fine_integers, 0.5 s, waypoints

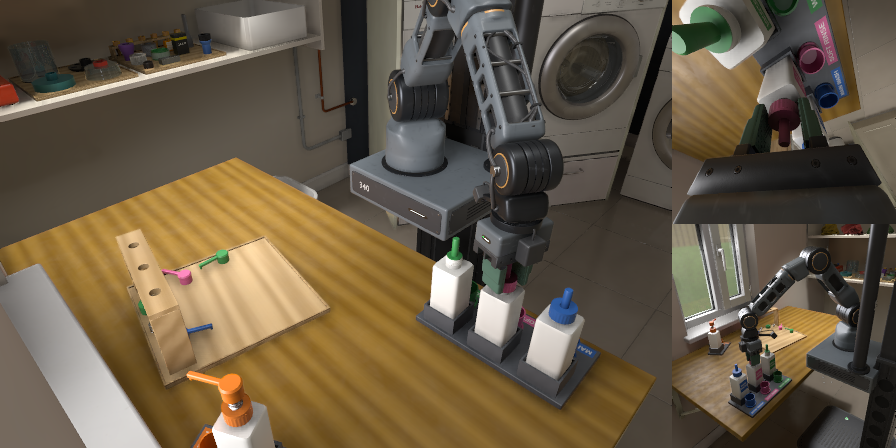R 305 410 163, 0 0 -100, -96 29 0, 35. Base. Camera 849 693 647, -51 -66 -55, -77 64 -5
30499,40975,16300,18688,-25243,1,3517,0,0,0

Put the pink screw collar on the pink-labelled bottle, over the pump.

30498,40991,16288,18688,-25243,4,5017,2,1,-1
